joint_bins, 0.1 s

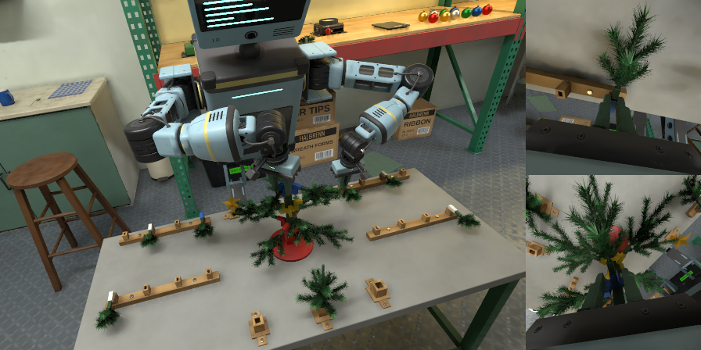R joints 116 19 -87 93 103 -89 120, 458 -17 262, -18 13 -98, -71 -71 4, 30. L joints 107 65 -124 134 73 -69 72, 245 284 56, -26 0 -97, 1 -100 0, 11. Torso joints 426. Base. Camera 1113 -186 769, -82 15 -56, 24 97 -9

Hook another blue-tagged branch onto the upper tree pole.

129 127 129 127 129 126 128 69 130 130 129 130 130 126 128 0 128 128 128 128
